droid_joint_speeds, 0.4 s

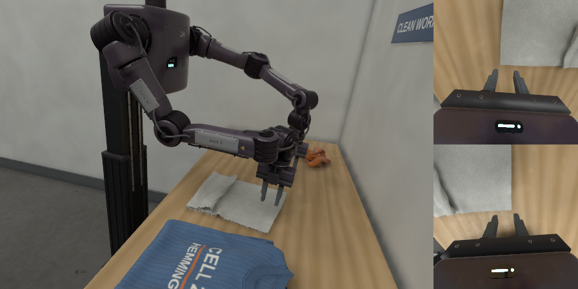R joints 28 -9 2 65 -57 -100 -28, 546 -101 919, -5 0 -100, 100 -5 -5, 34. L joints 75 19 -97 54 -74 -4 33, 566 152 920, -5 0 -100, -100 6 5, 34. Torso joints 874. Base. Camera 630 -850 1372, -33 88 -36, 93 37 7

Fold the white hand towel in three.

[0.01, 0.00, 0.01, 0.00, -0.01, -0.01, 0.01, 0.69, 0.00, 0.00, 0.00, -0.01, -0.01, 0.00, -0.01, 0.69, -0.088, 0.000, 0.000, 0.000]
